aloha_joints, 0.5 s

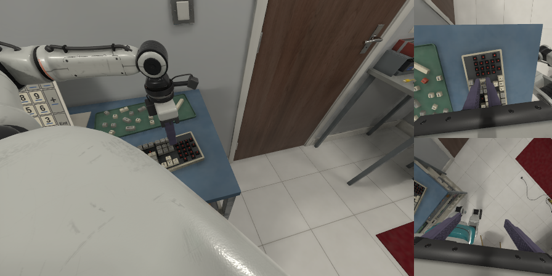R joints 161 40 -116 100 -36 106 -125, 315 -201 1265, 0 0 -100, 0 -100 0, 128. L joints 85 88 -87 128 88 -89 13, 322 378 927, 0 1 -100, -44 -90 -1, 17. Torso joints 372. Base. Head 41 49. Camera 129 51 1338, 50 44 -75, 66 -75 0
[1.479, 1.544, -1.517, 2.231, 1.541, -1.551, 0.231, 0.14, 2.801, 0.699, -2.024, 1.745, -0.629, 1.842, -2.182, 1.00, 0.372, 0.000, 0.000, 0.000, 0.720, 0.850]

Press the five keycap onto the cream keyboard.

[1.445, 1.412, -1.524, 2.218, 1.510, -1.521, 0.353, 0.07, 2.801, 0.699, -2.024, 1.745, -0.628, 1.842, -2.182, 1.00, 0.372, 0.000, 0.000, 0.000, 0.720, 0.849]
